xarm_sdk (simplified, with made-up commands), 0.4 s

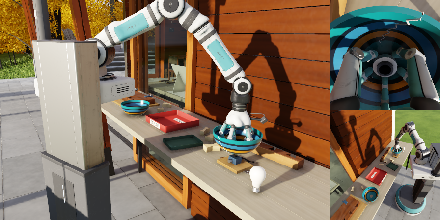R 337 -518 101, 1 1 -100, -78 62 0, 65, tips 0 -40 147, 38 -13 147, 24 33 147, -24 32 147, -39 -12 147. Base. Camera -669 -878 547, 78 57 -28, 59 -81 1
arm.set_servo_cartesian([337.3, -517.6, 101.1, -179.9, 0.5, -128.6])
arm.set_gripper_position(350)
arm.move_thumb(0.0, -40.4, 146.8)
arm.move_index(38.2, -12.6, 146.6)
arm.move_middle(24.1, 33.0, 147.0)
arm.move_ring(-23.7, 32.5, 146.7)
arm.move_little(-38.6, -12.5, 146.9)
base.move(0.0, 0.0, 0.0)

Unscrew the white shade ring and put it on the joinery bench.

arm.set_servo_cartesian([337.7, -517.2, 101.1, -180.0, 0.5, -137.6])
arm.move_thumb(0.0, -40.2, 146.8)
arm.move_index(38.0, -12.7, 146.7)
arm.move_middle(24.3, 33.1, 146.9)
arm.move_ring(-24.1, 32.0, 146.6)
arm.move_little(-39.2, -12.8, 146.9)
base.move(-0.1, 0.2, 0.0)
